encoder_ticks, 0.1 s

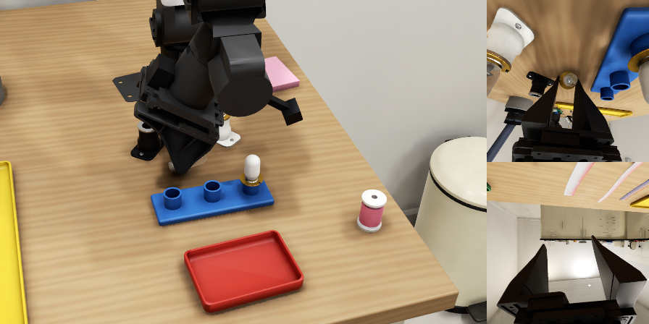R joints 3 -59 150 32 91 -11, 281 -300 128, 84 2 -55, -14 98 -17, 75. L joints 11 0 129 61 62 -104, 267 215 22, -23 -44 -87, 92 -39 -4, 28. Camera 907 -44 572, -69 37 -63, 45 89 3
2086,1379,3750,2418,3088,1925,75,2175,2044,3511,2742,2751,868,28

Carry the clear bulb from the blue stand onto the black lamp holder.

2086,1379,3750,2418,3088,1925,75,2175,2044,3511,2742,2751,870,26
